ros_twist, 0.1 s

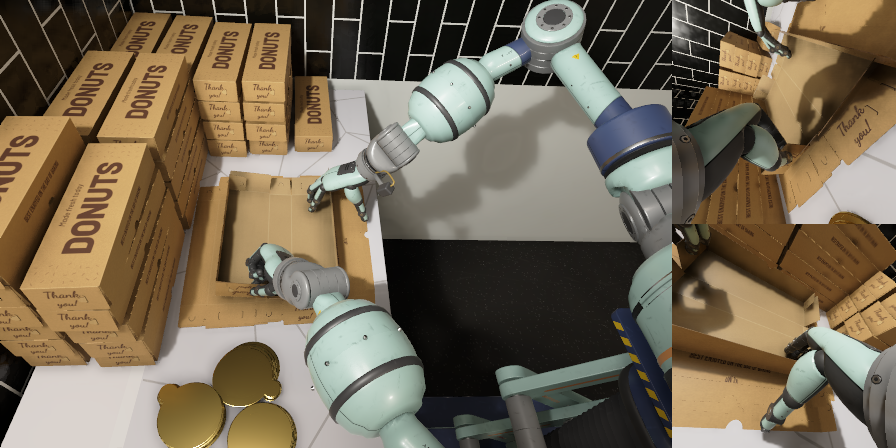R 494 -457 20, -4 1 -100, 96 -29 -4, 96, tips 15 -12 123, 21 106 124, 4 106 125, -13 107 122. L 649 -246 50, 59 3 -80, -6 100 0, 0, tips 15 -42 124, 16 -55 126, 6 -44 72, -10 -40 64. Camera 548 146 701, -5 -64 -77, -100 2 5

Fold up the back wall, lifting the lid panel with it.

right_twist: {linear: {x: 0.000, y: 0.000, z: 0.000}, angular: {x: 0.00, y: 0.00, z: 0.00}}
right_gripper: {position: 0.096}
right_thumb: {thumb_x: 0.000, thumb_y: 0.000, thumb_z: 0.000}
right_index: {index_x: 0.000, index_y: 0.000, index_z: 0.000}
right_middle: {middle_x: 0.000, middle_y: 0.000, middle_z: 0.000}
right_ring: {ring_x: 0.000, ring_y: 0.000, ring_z: 0.000}
left_twist: {linear: {x: -0.048, y: 0.000, z: 0.059}, angular: {x: 0.00, y: -0.21, z: 0.00}}
left_gripper: {position: 0.000}
left_thumb: {thumb_x: 0.000, thumb_y: 0.000, thumb_z: 0.000}
left_index: {index_x: 0.000, index_y: 0.000, index_z: 0.000}
left_middle: {middle_x: 0.000, middle_y: 0.000, middle_z: 0.000}
left_ring: {ring_x: 0.000, ring_y: 0.000, ring_z: 0.000}
